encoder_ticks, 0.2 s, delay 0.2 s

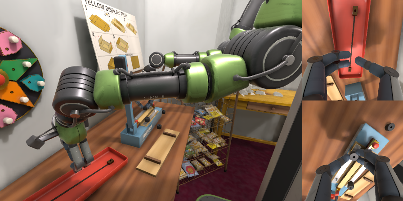R joints -18 13 75 14 -53 157, 568 -44 85, -4 -3 -100, -80 -59 5, 14, tips 0 -15 145, 12 16 146, -12 16 146. L joints 25 15 70 36 -57 121, 589 389 78, 7 -2 -100, 93 -35 7, 9, tips 0 14 129, 12 -13 131, -12 -13 131. Torso joints 826. Base. Camera 296 620 382, 31 -88 -35, -94 -34 2
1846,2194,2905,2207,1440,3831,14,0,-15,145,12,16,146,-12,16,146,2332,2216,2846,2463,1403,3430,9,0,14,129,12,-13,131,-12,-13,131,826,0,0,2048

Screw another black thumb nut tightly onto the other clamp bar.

1857,2197,2903,2279,1405,3697,13,0,-16,145,12,16,146,-12,17,146,2331,2216,2846,2463,1403,3430,9,0,14,129,12,-12,130,-12,-12,130,826,0,0,2048
